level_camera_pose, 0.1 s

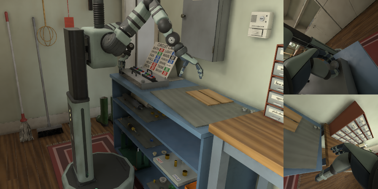R 247 319 1190, 0 100 0, 98 0 -21, 81, tips 13 -10 103, 18 89 104, 3 90 105, -11 90 102. L -167 500 2095, 1 100 -1, 64 1 77, 26, tips 12 -19 104, 21 -58 106, 5 -57 105, -8 -36 47. Base. Camera 566, 0 33 94, 100 -1 0
R562580547500600500598500479081t500500500i500500500m500500500r500500500 L458625774501600499564501577026t500500500i500500500m500500500r500500500 B500500500

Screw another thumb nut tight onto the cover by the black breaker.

R561579548 L458625774501600499522501598029t500501500i500499500m500499500
